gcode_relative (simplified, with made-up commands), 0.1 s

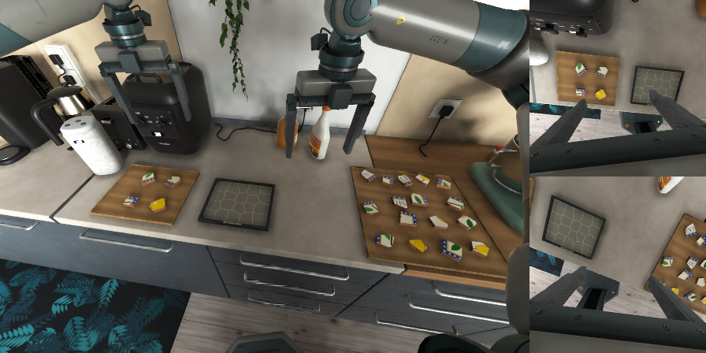R 494 -170 287, 0 0 -100, 0 -100 0, 128. L 650 214 305, 0 0 -100, 0 -100 0, 128. Base. Head -6 46. Camera 137 -8 586, 69 -7 -72, -10 -99 0

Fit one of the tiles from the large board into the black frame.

T1 G91 G1 X-5.2 Y-17.8 Z2.1 A0.0 B0.0 C-0.6 S128.0
T2 G91 G1 X1.2 Y0.2 Z-3.2 A0.0 B0.0 C-0.5 S128.0
